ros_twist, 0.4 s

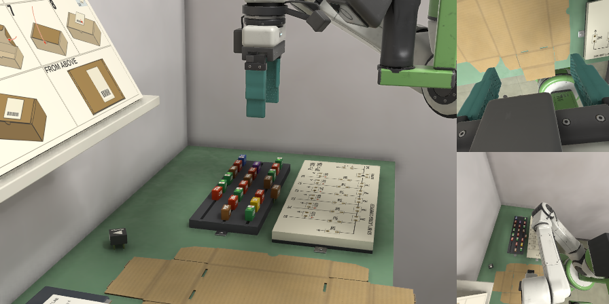R 643 128 308, 0 0 -100, 0 -100 0, 94. Base. Camera 438 1068 530, 26 -92 -30, -96 -27 0

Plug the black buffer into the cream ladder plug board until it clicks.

twist: {linear: {x: 0.000, y: 0.000, z: 0.000}, angular: {x: 0.00, y: 0.00, z: 0.00}}
gripper: {position: 0.094}
cmd_vel: {linear: {x: 0.016, y: 0.010}, angular: {z: 0.018}}
